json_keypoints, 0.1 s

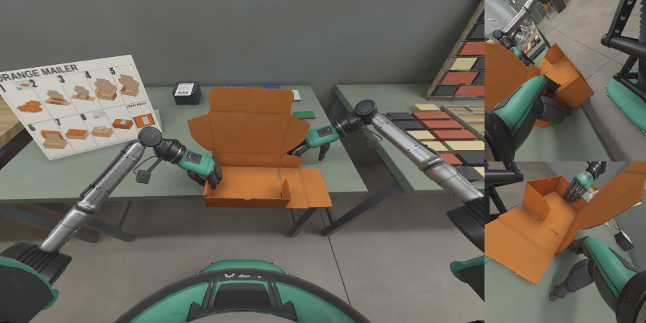R 487 -237 872, 0 11 -99, -6 99 11, 96, tips 15 -12 123, 21 106 124, 4 107 125, -12 107 121, -29 104 102. L 374 107 876, -4 -12 -99, 9 99 -12, 8, tips 16 -36 124, 21 -60 126, 4 -58 125, -12 -57 122, -27 -59 109. Base. Head 0 48. Camera 112 0 1339, 61 0 -79, 0 -100 0
{"right": {"points": [487.3, -250.5, 991.4, 490.3, -294.9, 865.8, 483.6, -179.8, 878.5], "thumb": [14.9, -12.0, 123.1], "index": [21.2, 106.0, 124.0], "middle": [3.6, 106.6, 124.8], "ring": [-12.5, 106.8, 121.4], "little": [-28.5, 104.4, 102.3]}, "left": {"points": [378.2, 120.8, 994.8, 374.9, 120.8, 874.0, 372.4, 93.1, 877.3], "thumb": [15.9, -36.0, 123.9], "index": [21.1, -59.7, 125.7], "middle": [4.4, -58.4, 125.1], "ring": [-12.5, -57.4, 121.9], "little": [-27.1, -58.8, 108.8]}, "base": [0.0, 0.0, 0.000], "head": [-0.001, 0.837]}

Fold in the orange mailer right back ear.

{"right": {"points": [487.2, -250.4, 991.4, 490.2, -294.8, 865.8, 483.5, -179.9, 878.4], "thumb": [14.8, -12.1, 123.1], "index": [21.2, 105.1, 124.0], "middle": [3.6, 106.9, 125.0], "ring": [-12.8, 107.3, 121.8], "little": [-28.5, 104.5, 102.4]}, "left": {"points": [378.4, 120.9, 997.4, 375.5, 125.0, 876.2, 372.1, 88.8, 880.5], "thumb": [15.9, -30.0, 123.9], "index": [21.1, -65.7, 125.7], "middle": [4.4, -64.4, 125.1], "ring": [-12.5, -64.4, 121.9], "little": [-27.1, -65.8, 108.8]}}
